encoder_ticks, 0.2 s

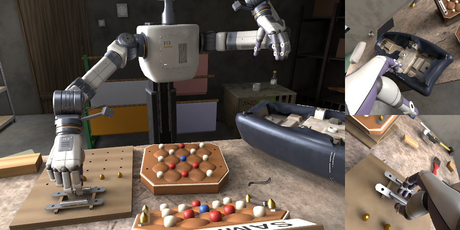R joints 48 47 -26 64 44 -66 12, 679 -513 42, 0 0 -100, 97 -25 0, 21, tips 15 29 124, 23 64 125, 6 65 125, -10 40 66, -21 39 59. L joints 92 45 -59 111 69 -102 56, 541 189 311, 0 0 -100, -100 0 0, 96, tips 15 12 123, 21 -106 124, 4 -106 125, -13 -107 122, -28 -104 102. Torso joints 695. Base. Camera 1253 -477 436, -86 35 -36, 38 92 -2
2597,2581,1758,2774,2547,1297,2182,21,15,29,124,23,64,125,6,65,125,-10,40,66,-21,39,59,3090,2563,1381,3306,2829,885,2688,96,15,12,123,21,-106,124,4,-106,125,-13,-107,122,-28,-104,102,695,0,0,2048

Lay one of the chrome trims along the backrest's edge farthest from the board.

2597,2581,1758,2774,2547,1296,2182,13,15,33,124,23,60,125,6,61,125,-10,41,66,-21,39,59,3090,2563,1381,3306,2829,885,2688,96,15,12,123,21,-106,124,4,-106,125,-13,-107,122,-28,-104,102,695,0,0,2048
